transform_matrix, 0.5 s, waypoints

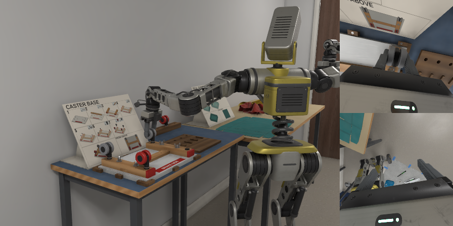R 291 -408 319, 0 0 -100, 0 -100 0, 110. L 138 595 91, 8 10 -99, 75 -66 0, 41. Base. Camera -1448 664 506, 98 -10 -19, -11 -99 0
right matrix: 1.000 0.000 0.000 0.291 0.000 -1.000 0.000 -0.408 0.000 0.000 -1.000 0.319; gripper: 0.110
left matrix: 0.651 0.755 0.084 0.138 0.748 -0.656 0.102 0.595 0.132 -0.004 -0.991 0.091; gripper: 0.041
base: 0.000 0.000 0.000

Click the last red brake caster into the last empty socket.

right matrix: 1.000 0.000 0.000 0.291 0.000 -1.000 0.000 -0.409 0.000 0.000 -1.000 0.319
left matrix: 0.651 0.755 0.079 0.137 0.748 -0.656 0.097 0.594 0.125 -0.004 -0.992 0.100; gripper: 0.059
